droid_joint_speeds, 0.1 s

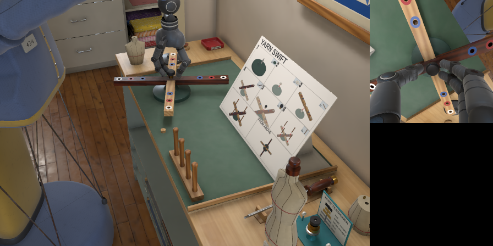R joints 120 5 -114 114 -59 20 38, 586 141 111, -1 0 -100, -94 34 1, 37, tips 0 -30 176, 15 29 178, -15 29 178. Torso joints 584. Camera 760 -1192 862, -8 80 -60, 100 8 -2

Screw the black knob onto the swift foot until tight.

[0.12, -0.07, -0.15, 0.01, 0.20, 0.05, -1.74, 0.76, 0.000, 0.000, 0.000, 0.000, 0.000, 0.000, 0.000, 0.000, 0.000, 0.005]
